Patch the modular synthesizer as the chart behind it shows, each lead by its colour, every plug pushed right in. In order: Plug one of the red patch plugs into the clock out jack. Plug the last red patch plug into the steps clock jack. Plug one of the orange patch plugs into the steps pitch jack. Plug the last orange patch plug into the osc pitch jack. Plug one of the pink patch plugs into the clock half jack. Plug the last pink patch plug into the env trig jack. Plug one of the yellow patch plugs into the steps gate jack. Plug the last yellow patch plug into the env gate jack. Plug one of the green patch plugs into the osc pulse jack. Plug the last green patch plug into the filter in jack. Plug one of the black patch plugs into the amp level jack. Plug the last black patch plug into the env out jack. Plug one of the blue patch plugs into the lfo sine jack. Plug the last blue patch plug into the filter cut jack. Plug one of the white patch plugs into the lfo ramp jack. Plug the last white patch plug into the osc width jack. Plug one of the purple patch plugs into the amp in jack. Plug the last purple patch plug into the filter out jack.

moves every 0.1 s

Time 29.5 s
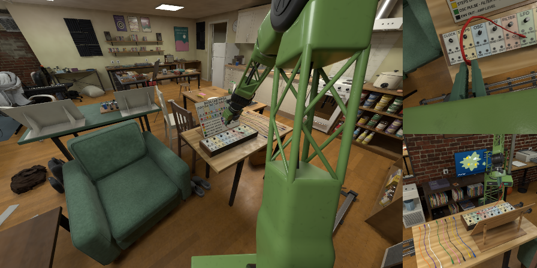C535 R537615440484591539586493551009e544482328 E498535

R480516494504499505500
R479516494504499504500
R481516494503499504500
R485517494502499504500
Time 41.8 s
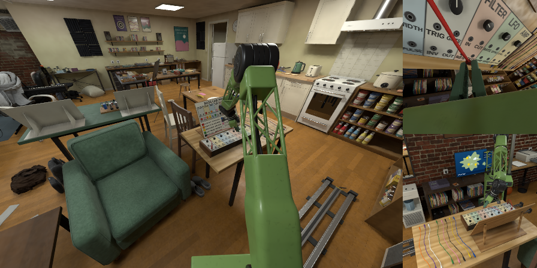C535 R569650471544590508528478593009e542516379 E498535

R463498480511514524500
R462497480511514524500
R463496481510513523500
R467496484509511521500
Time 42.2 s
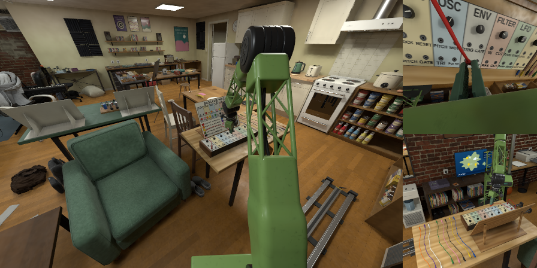C535 R555649464518597517551477583009e543506368 E498535

R471497487508509518500
R474497487507508516500
R479497489506507513500
R484498492505506511500
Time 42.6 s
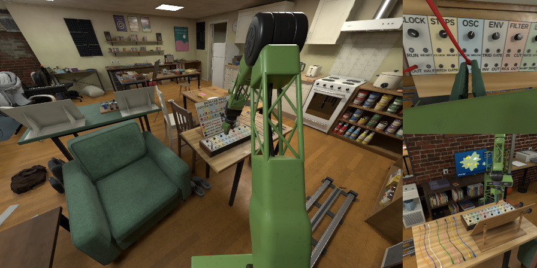C535 R543647458496596527568482572009e544501361 E498535

R485498493504505509500
R486497493504505509500
R486498493504505509500
R487499494504504508500
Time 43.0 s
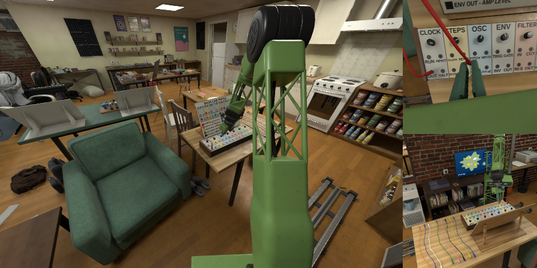C535 R536646455485592535576488564009e544499358 E498535

R487499495504504508500
R488499495503504508500
R489498496503504507500
R488499496504504507500
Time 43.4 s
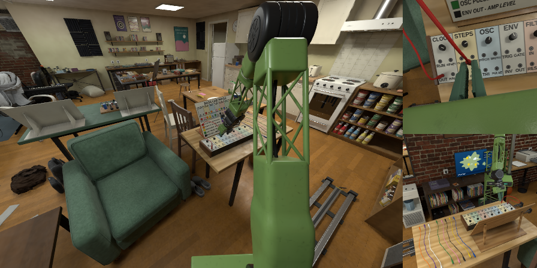C535 R530645452477588541581494559009e544497356 E498535

R488501497504504507500
R488506498503504507500
R487510500503504507500
R489513502503503505500
